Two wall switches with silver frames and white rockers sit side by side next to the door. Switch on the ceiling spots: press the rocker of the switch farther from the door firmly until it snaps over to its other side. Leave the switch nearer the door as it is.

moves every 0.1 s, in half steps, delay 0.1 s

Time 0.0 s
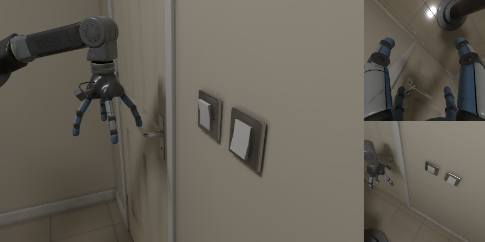C521 R452573432500600500462500592150t500414647i586500647m500586647r414500647e366535448

hold
Rt500508503i496500502m500496502r504500502
Rt500537510i481501507m500481507r519501507
Rt500569507i458503510m500458510r542502510
Rt500592490i446504508m499446508r554503508
Rt500581476i449503502m499449502r551502502
Rt500549478i468502499m499468499r532501499
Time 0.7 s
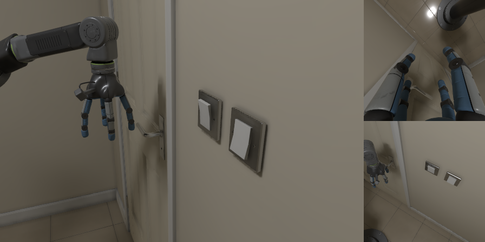C521 R452573432500600500461500592061t500477656i554502656m500554656r446502656e366535448

Ri490501499m500491499r509500499
Rt500505496i497500499m500496499r503500499
Rt500498500i494499492m500492491r506499492
Rt500486508i493497474m501489474r507498473
Rt500481509i497496459m501495457r503498459
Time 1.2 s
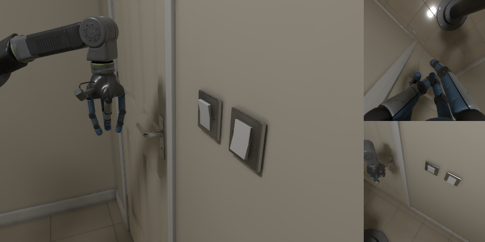C521 R452573432500600500461500592000t500521637i523504654m499527655r477503654e366535448

Rt500480510i505497461m501498459r495498463
Rt500483508i509498476m501494470r491499477
Rt500493502m500503491r496499490
Rt500498501i504500497m500502496r496500496
hold
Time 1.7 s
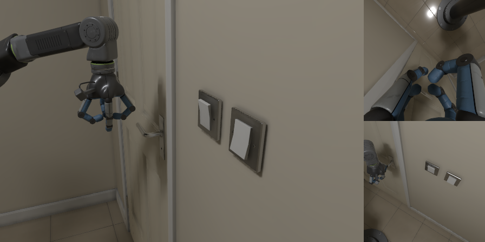C521 R452573432500600500461500592005t500501646i521500610m500521612r479500610e366535448

hold
R500496500501498498500
R503490499502498496500
R505484498503496493500
R508476497505494489500
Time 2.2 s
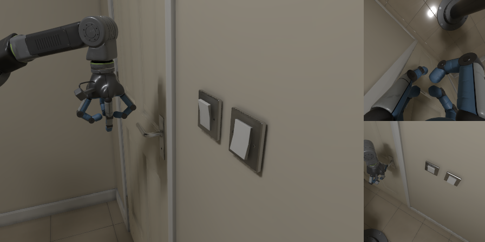C521 R452572432501600501461500592007t500500647i523500608m500523609r477500608e365535448

R509468495506492485500e480476485
R509462493508490482500e474470479
R510454491508488480500e471466475
R513448488508488475500e468466472
R515442485510486472500e465464468
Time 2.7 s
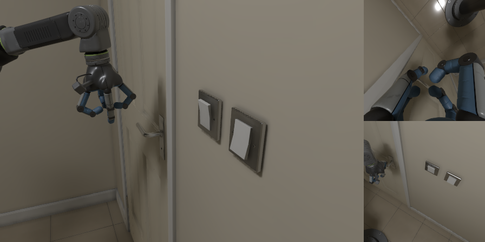C521 R454566431510599505456500590007t500500647i523500608m500523609r477500609e361530444

R516436483510486470500e461462462
R515430478511486468500e459462457
R515426474512486466500e458460450
R516424467513486462500e454460444
R516422461514484460500e454462438
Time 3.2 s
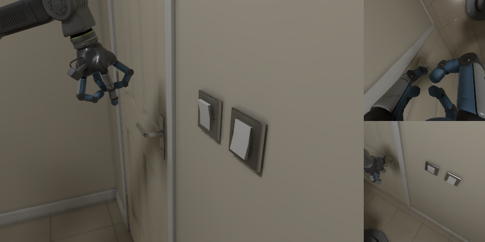C521 R458552428531594514447504585007t500500647i523500608m500523609r477500609e353522436

R518420457514486460500e455464432
R519420449515488459500e455468425
R517422442513490458500e454470418
R518426436513490458500e456476413
R519432428515492459500e458480407
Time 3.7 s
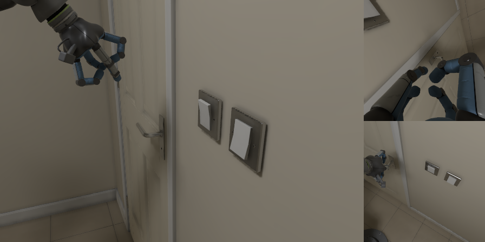C521 R463533418557577530441513580007t500500647i523500608m500523609r477500609e344514421

R521440422515496459500e464486403
R523446419515498459500e466492399
R524458415514500460500e471500397
R526466411515502463500e478506396
R527478407514504467500e482512397
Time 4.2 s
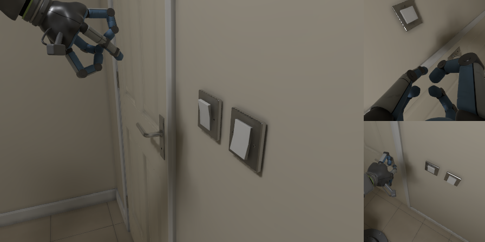C521 R468519401576552539443523579007t500500647i523500608m500523609r477500609e336512399

R530488406515506469500e488520398
R532502407514508471500e492526399
R535514410513508473500e497530402
R535524415512510477500e500536405
R535534419512512481500e504540411
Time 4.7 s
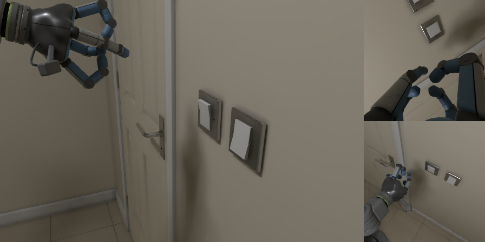C521 R475516381587529540453526584007t500500647i523500608m500523609r477500609e333516377

R535542426511512483500
R537550431511512485500
R539558438509512489500
R535562445510512491500e517550431
R535566452509512493500e516552435
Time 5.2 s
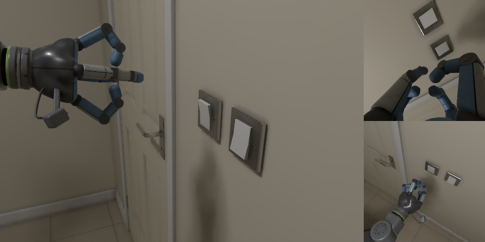C521 R484525365593514534463524590007t500500647i523500608m500523609r477500609e336525359

R532566459509512495500e516552440
R531564467506510496500e518548451
R528564475504510500500e517544459
R524560478504508500500e517540464
R522554483504508500500
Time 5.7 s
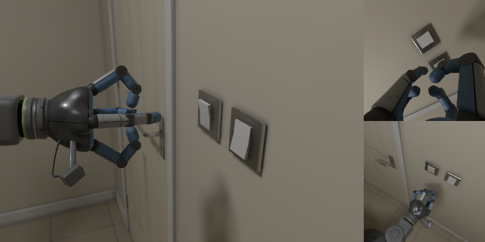C521 R491540356596509527471520594007t500500647i523500608m500523609r477500609e340536346

R519548486504506500500
R516542492504504502500
R511534494502504501500
R509526495
R506518496
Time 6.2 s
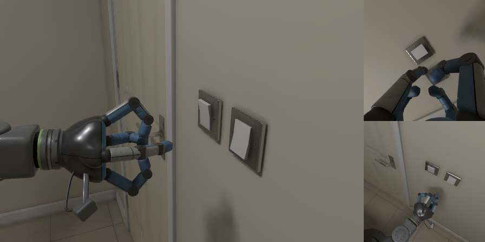C521 R495550353597508523475517595007t500500647i523500608m500523609r477500609e343543341

hold
hold
hold
R524500504
R555502508501500503500e555490525
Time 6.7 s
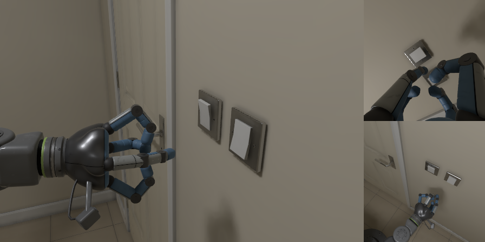C521 R496552352597508523476517596007t500500647i523500608m500523609r477500609e343545340

R592504512e594492541
R611502513e611500550
R607502514e608510549
R590500513e590514544
R563500511e562514532
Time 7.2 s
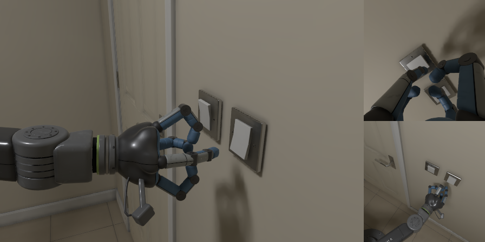C521 R514553354597509523476517596007t500500647i523500608m500523609r477500608e362545347

R543500511e542510524
R528500511e528508516
R522502509e521504513
Rt500499500e516504509
hold
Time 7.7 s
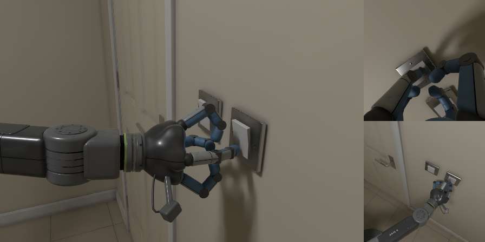C521 R524553356597509522477517596003t500503645i523500608m500523609r477500608e372547353

Rt500495503
Rt500495503
Rt500494504
R506502511t500493504
R495502507
R480502501t500492505
R448498489500500500500
R414494478t500498501
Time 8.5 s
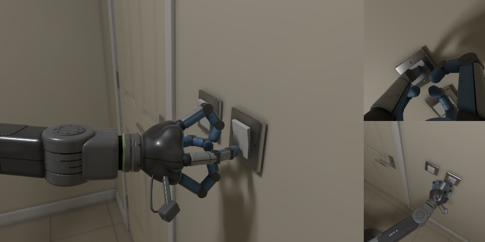C521 R522553356597509523476516596010t500497648i523500608m500523609r477500608e371547352

R386490472t500503498
R377488473t500504498
R387490475
R408492482t500502499
R444496490
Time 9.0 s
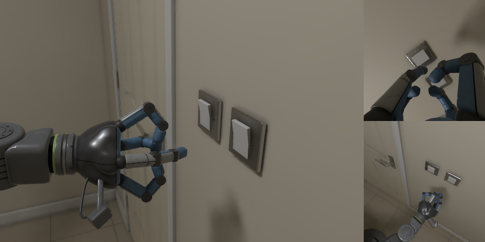C521 R498551350597509522477517596007t500499647i523500608m500523609r477500608e348542344

hold
hold
hold
hold
hold
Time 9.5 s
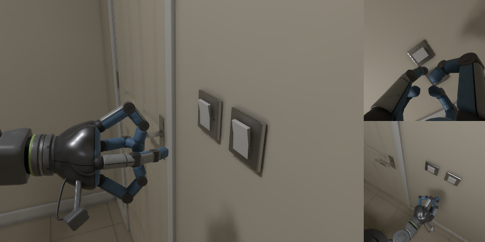C521 R493550349597509522477517596007t500500647i523500608m500523609r477500608e341540343

R500500500
hold
hold
hold
hold
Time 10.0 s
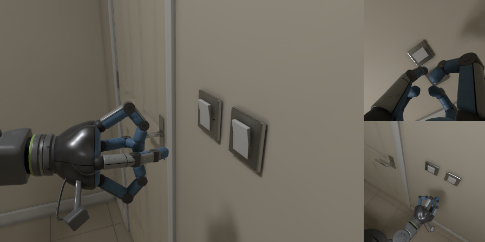C521 R493550349597509522476517596007t500500647i523500608m500523609r477500608e341540343

done
